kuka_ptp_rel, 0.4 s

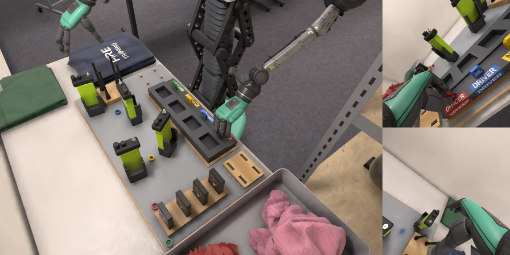R joints 79 16 -91 78 -135 69 -108, 572 21 286, 0 0 -100, 100 0 0, 96, tips 15 -12 123, 21 106 124, 4 106 125, -13 107 122, -28 104 102. L joints -47 52 6 106 7 -18 38, 296 433 66, 13 14 -98, -99 6 -13, 4, tips 15 -38 125, 20 -57 126, 3 -57 126, -13 -50 121, -27 -52 109. Torso joints 454. Base. Camera 698 825 786, -35 -51 -79, -82 57 0

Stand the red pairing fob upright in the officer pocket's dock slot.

R: PTP_REL {A1 -0.01, A2 0.05, A3 0.00, A4 0.02, A5 0.01, A6 -0.03, A7 -0.01}
L: PTP_REL {A1 -0.33, A2 0.23, A3 0.35, A4 0.48, A5 0.19, A6 -0.31, A7 0.07}
L: GRIP(16.6)
L: SET_thumb({thumb_x 0.1, thumb_y 8.2, thumb_z 0.1})
L: SET_index({index_x 0.1, index_y -7.5, index_z 0.3})
L: SET_middle({middle_x 0.2, middle_y -8.2, middle_z 0.4})
L: SET_ring({ring_x 0.0, ring_y -9.8, ring_z -0.1})
L: SET_little({little_x 0.0, little_y -9.8, little_z 0.0})
